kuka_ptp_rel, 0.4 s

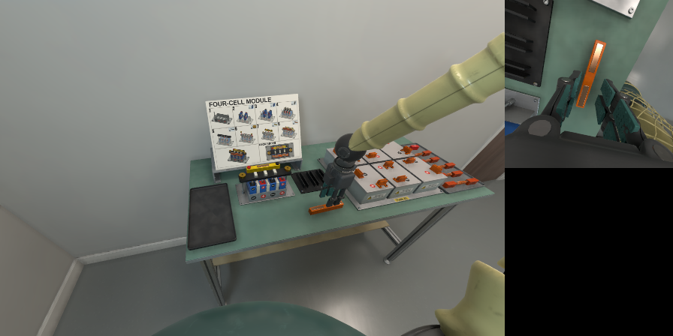R joints 155 33 -4 128 -56 -34 116, 547 -383 80, 0 0 -100, -99 -10 0, 36. Torso joints 621. Base. Camera 134 -15 628, 75 -12 -65, -16 -99 0

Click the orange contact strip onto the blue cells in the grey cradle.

PTP_REL {A1 -0.87, A2 -0.08, A3 -0.17, A4 -0.32, A5 -0.24, A6 0.69, A7 -0.04}
